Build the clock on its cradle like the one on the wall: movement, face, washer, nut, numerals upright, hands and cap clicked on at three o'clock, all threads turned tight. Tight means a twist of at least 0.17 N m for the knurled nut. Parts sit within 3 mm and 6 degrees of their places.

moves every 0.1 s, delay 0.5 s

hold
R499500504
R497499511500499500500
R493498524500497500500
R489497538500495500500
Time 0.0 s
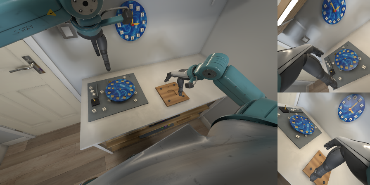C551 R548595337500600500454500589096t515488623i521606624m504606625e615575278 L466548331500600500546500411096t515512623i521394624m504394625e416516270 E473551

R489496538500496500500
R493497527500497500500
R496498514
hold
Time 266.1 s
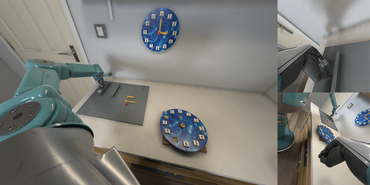C541 R618588250500600500432500573000t511543621i522548625m503551626e613547169 L419621414500600500554500416010t517472606i518438608m506456574e409543330 E547541

L516461489500509500500t500493497i501508497m500500497
L529463480500517500500m500500497e479500480
L541473472500524500500m500500497e482500482
L548486467500528500500m500500497
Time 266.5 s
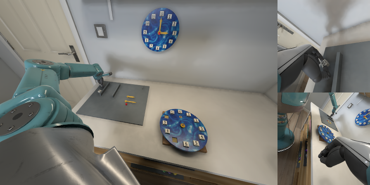C541 R618588249500600500432500573000t511543621i522548625m503551626e613547168 L420617413500600500554500416009t518471606i518438607m506456571e408543328 E547541

L551496465499529500500
L553501465499529499500m500500497
L553502465499530499500
L552501464499530500500e500500500
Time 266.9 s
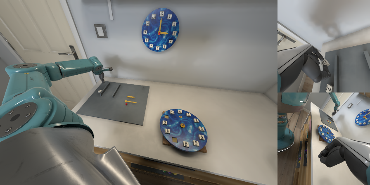C541 R618588250500600500432500573000t511543621i522548625m503551626e613547169 L434603404500600501528501404008t517470607i518437608m507456568e400544321 E547541

L552501464499530500500m500499498e503501504
L553501464499530499500e506500507
L553501464499530499500e509498511
L552501464499529499500e513497515
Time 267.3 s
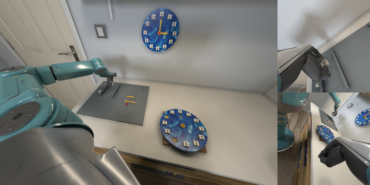C541 R618588250500600500432500573000t511543621i522548625m503551626e613547169 L453603390500600501491501400008t517470607i518437608m507456565e397543317 E547541

L552501465499529500500e517497518
L552501465499529500500
L551500465500529499500
L551500465500529499500
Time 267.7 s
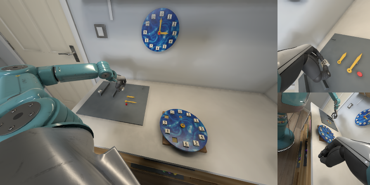C541 R618588250500600500432500573000t511543621i522548625m503551626e613547169 L475602375500600501449500414009t517470607i518437608m507455563e399543320 E547541

L551500465499529500500
L551500465499529500500
L551500465500529499500
L551501465500529499500e551492522
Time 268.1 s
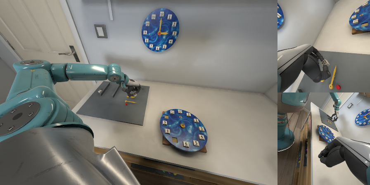C541 R618588250500600500432500573000t511543621i522548625m503551626e613547169 L498603360500600501417500444009t517470607i518437608m507455563e408542329 E547541

L550503467500529500500e555493519
L545511471500525500500e552499514
L536519475499520500500
L522519484499513499500
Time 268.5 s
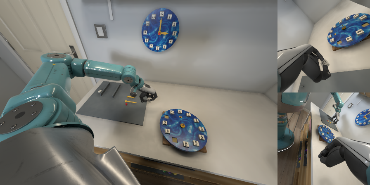C541 R618588250500600500432500573000t511543621i522548625m503551626e613547169 L520603344500600500401500484009t517470607i518437608m507455563e425540340 E547541

L510513493500506499500
L502507498
hold
hold
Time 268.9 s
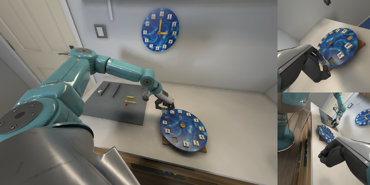C541 R618588250500600500432500573000t511543621i522548625m503551626e612547169 L539607331499600500402499522009t517470607i518437608m507455563e447539346 E547541

hold
hold
hold
hold
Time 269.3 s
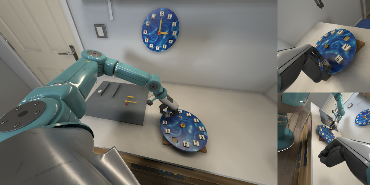C541 R618588250500600500432500573000t511543621i522548625m503551626e613547169 L541611329500600500404500527009t517470607i518437608m507455563e451541346 E547541

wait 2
L500503501499502501500
L499506502498502501500
L500509502498502501500
L500509501499501501500
L500507500
L500505500
L500503500
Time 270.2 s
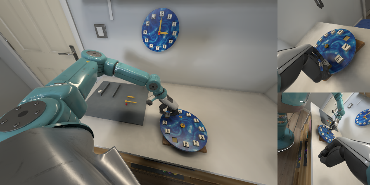C541 R618588250500600500432500573000t511543621i522548625m503551626e613547169 L541612330499600499404499528009t517470607i518437608m507455563e451541346 E547541

hold
hold
hold
hold
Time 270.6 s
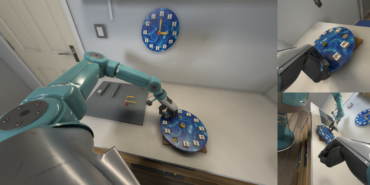C541 R618588250500600500432500573000t511543621i522548625m503551626e613547169 L541615330498600498404499529009t517470607i518437608m507455563e452543346 E547541

L500500500500501500500t500497498i501504498
Lt500501500i500501500
L500500500500501500500i500499500
Lt500502500i500498500
Lt500502500i500497500
L500498500t500503500i500497500
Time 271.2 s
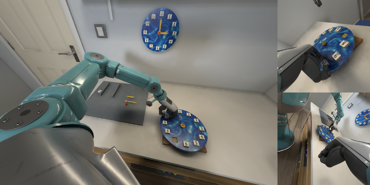C541 R618588250500600500432500573000t511543621i522548625m503551626e613547169 L541615330498600498405499530009t517470607i518437608m507455563e453543346 E547541

L498490501t499509501i499492499m500501504
L495480503500498500500t499507500i499492500m500500506
L483472509500493500500i499494499m500500506
L468470516500489500500m500500506e459486494
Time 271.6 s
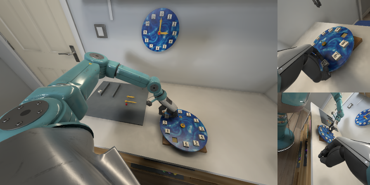C541 R618588250500600500432500573000t511543621i522548625m503551626e613547169 L541615330498600498405499531012t517472607i518435608m507455563e453543346 E547541

L454479523500484500500m500501505e447490488
L445491528500481500500m500501504
L441498530500479500500
L441501530500479500500
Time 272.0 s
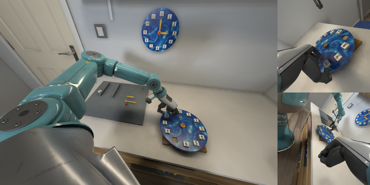C541 R618588250499600500432500573000t511543621i522548625m503551626e612547169 L536606333498600498403499524023t516480607i517427608m507456569e447540346 E547541

L441501531500479501500m500500501
L441501531501479501500
L441500531501479500500
L441500531501479500500
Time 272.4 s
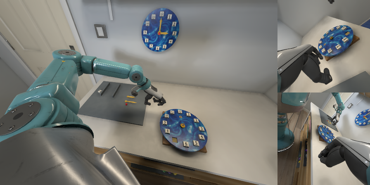C541 R618588250499600500432500573000t511543621i522548625m503551626e613547169 L513602345500600498400500495023t516480607i517427607m507457574e422539338 E547541

L441500531500479501500e472507467
L441500530500480501500e478508469
L441500530501480501500e482507472
L441500531501479501500e486503476
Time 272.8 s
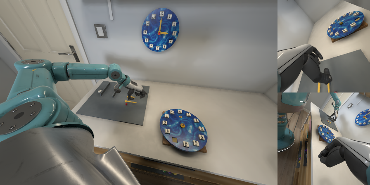C541 R618588250499600500432500573000t511543621i522548625m503551626e613547169 L487602358501600498406500465023t516480607i517427607m507457574e402542323 E547541

L441500531500479500500e490504481
L441501531500479501500
L442503531501479501500
L443507530501479501500
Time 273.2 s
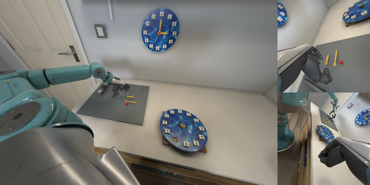C541 R618588250500600500432500573000t511543621i522548625m503551626e613547169 L462603372500600499422500438023t516480607i517427607m507457574e392545309 E547541

L449516526501482501500e500503500
L459525521501485501500e502507503
L475522514501491501500e503504506
L489514507500496501500
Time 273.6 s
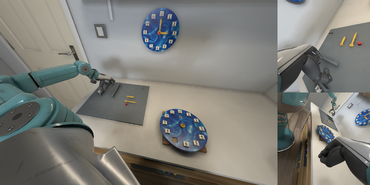C541 R618588250500600500432500573000t511543621i522548625m503551626e613547169 L439603383501600499442499419023t516480607i517427607m507457574e388546303 E547541

L497506502
hold
L501501500501500500500
hold
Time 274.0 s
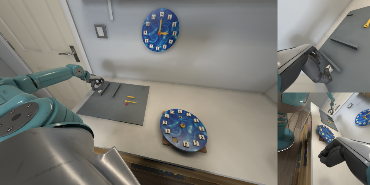C541 R618588250500600500432500573000t511543621i522548625m503551626e613547169 L421612393500600500461500408023t516480607i517427607m507457574e389548304 E547541

hold
hold
R499500501 L500506500t501494500i501505501
R496500502 L501512501499500500500
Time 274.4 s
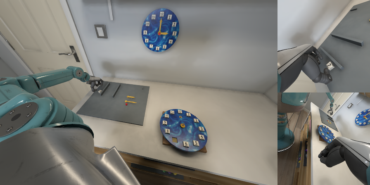C541 R618588250500600500432500573000t511543621i522548625m503551626e613547169 L421613393500600500462500408023t516480607i517427607m507457574e389548305 E547541

R491500505500499500500 L501514501
R487500508500498500500 L501515501i500505500
R484500510500498500500 L500513500i500505500
R483500511500498500500 L500509500t500499500i500505500
R482500511500498500500 Lt500498500i501505500
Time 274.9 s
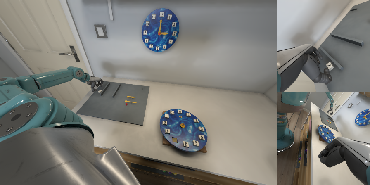C541 R618588250500600500432500573000t511543621i522548625m503551626e613547169 L421615393500600500462500408020t517478607i517429608m507457574e390548306 E547541

R482500511500498500500 Lt500497500i501506500
R482500511500498500500 Lt501496500i501506500
R482500511500498500500 Lt500500499i500501499
R482500511500498500500 L500495500t500497498i500503497m500500498
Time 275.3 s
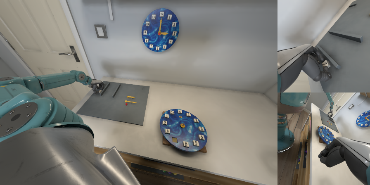C541 R612588253500600500430500572000t511543621i522548625m503551626e613548171 L421621393500600499462499408013t517474607i517435608m507457574e391548307 E547541

R482500511501498500500 L500487500t500494497i501506496m500500497
R482500511501498500500 L501472499500501500500t500493497
R482500511500498500500 L503461497500504500500t500493497i501508496m500500497e495499490
R482500511500498500500 L509462492500514500500m500500497
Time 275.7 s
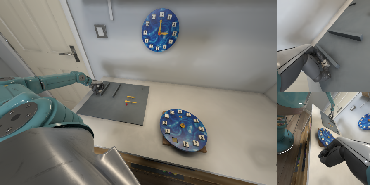C541 R604588258500600499428500570000t511543621i522548625m503551626e613549175 L421621393500600500462500408009t518472607i518439609m507457574e391548307 E547541

R481499511500498500500 L515470487500525500500m500500497
R482500511500498500500e501497513 L521482482500535500500m500500497
R482500511500498500500 L526491478500541500500
R482500511500498500500 L528495476499544499500i502509496m500500497
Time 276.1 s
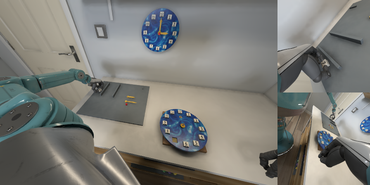C541 R596589263500600500426500567000t511543621i522548625m503551626e614549180 L421613393500600500461500408008t518471607i518438608m507457572e389547305 E547541

R482500511500498500500 L528496476499545499500
R482500511500498501500 L528497476500545500500m500500497
R483500512500498501500 L528497475500545500500e513500521
R483500511500498500500 L528496475499545500500
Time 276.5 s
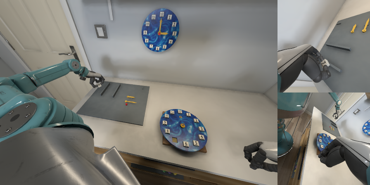C541 R587588268500600500424500565000t511543621i522548625m503551626e614548185 L430601385499600500422499437008t518470607i518438608m507457568e389548304 E547541

R482500511501498500500 L528496476499545500500m500499498
R481500511501498500500 L528497475499545500500
R482500511500497500500 L528497475499544500500
R482500511 L528496476499544500500
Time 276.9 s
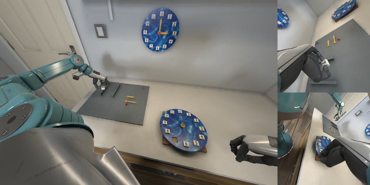C541 R580588273500600499422500562000t511543621i522548625m503551626e613549192 L442599374499600501400500499008t518470607i518438608m507457565e393549311 E547541

R482500511500498500500 L527496476499545500500
R482500511500498500500 L527496476500545500500
R483500511500498500500e495497516 L528496476500544500500
R482500511501498500500e495497516 L528496475500544500500
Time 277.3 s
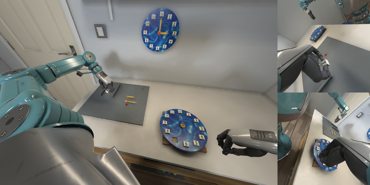C541 R573588278500600500420500560000t511543621i522548625m503551626e612549199 L452598365500600501416500554008t518470607i518438609m507456563e401545322 E547541

R482500511501498500500e495498515 L527496475499544500500
R482500511500498500500 L527497476499544500500e535486520
R482500511500498500500 L527496476500544500500
R483500510500498500500 L527495476500543500500
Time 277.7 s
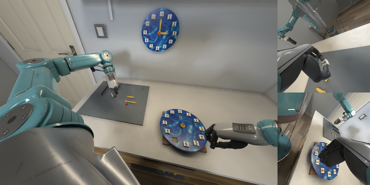C541 R564588283500600499418501557000t511542621i522548625m503551626e610549206 L466596353500600501476499597008t518470607i518438609m507456563e412540332 E547541

R486500509 L527496476499543500500
R490500507500499500500 L525497478500540500500
R495500504 L522497480500534500500e535491507
L515498487499523500500e523493504
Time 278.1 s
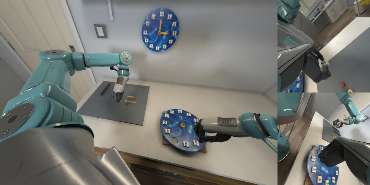C541 R557588287500600500416500555000t511542621i522548625m503551626e607548213 L476595344500600500533500594008t518470607i518438609m507456563e427534340 E547541

L508499493499512499500e514494501
L502500498500505499500e504498500
L500499500
hold
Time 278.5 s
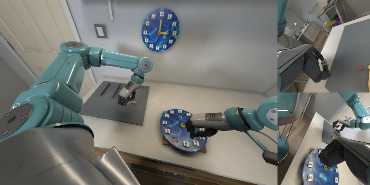C541 R552588291500600500415501553000t511542621i522548625m503551626e605548217 L487593334500600500582500557008t518470607i518438609m507456563e444531345 E547541

R500500500
hold
hold
B499500497
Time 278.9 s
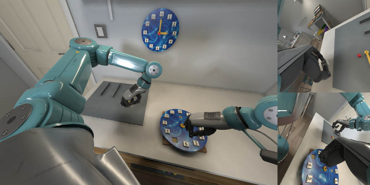C541 R552588291500600500415501553000t511542621i522548625m503551626e605549218 L490593331500600500591500542008t518470607i518438609m507456563e447529345 E547541

B498500488
B495500475
B493500462
B491500451
B489500442
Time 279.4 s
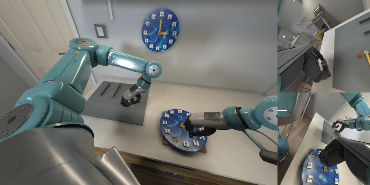C541 R552588291500600500415500553000t511542621i522548625m503551626e605549217 L490593331500600500591500542008t518470607i518438609m507456563e447529345 E547541

B487501435
B486501430
B486500427
B486500427
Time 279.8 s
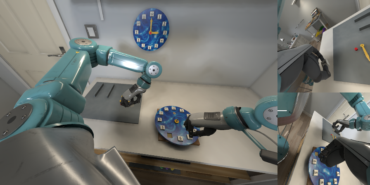C541 R552588291500600500415500553000t511542621i522548625m503551626e605549217 L490593331500600500591500542008t518470607i518438609m507456563e447529345 E547541

B486501429
B487501434
B489500441
B490500449
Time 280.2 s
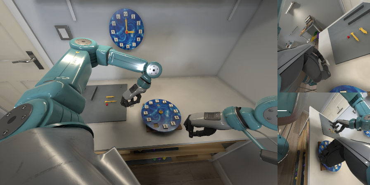C541 R552588291500600500415500553000t511542621i522548625m503551626e605549217 L490593331500600500591500542008t518470607i518438609m507456563e447529345 E547541

B492500459
B495500472
B497500485
hold
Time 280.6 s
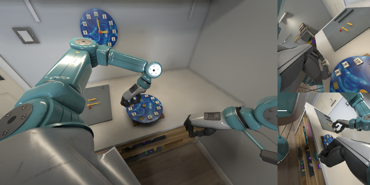C541 R552588291500600500415500553000t511542621i522548625m503551626e605549220 L490593331500600500591500542008t518470607i518438609m507456563e445529345 E547541

hold
hold
hold
hold
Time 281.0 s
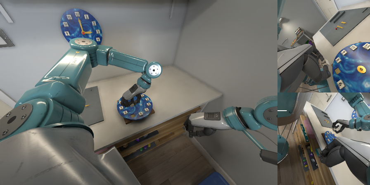C541 R552588291500600500415500553000t511542621i522548625m503551626e605549217 L490593331500600500591500542008t518470607i518438609m507456563e447529345 E547541

Lt501495498m500499500
hold
hold
L500504500
L500511500
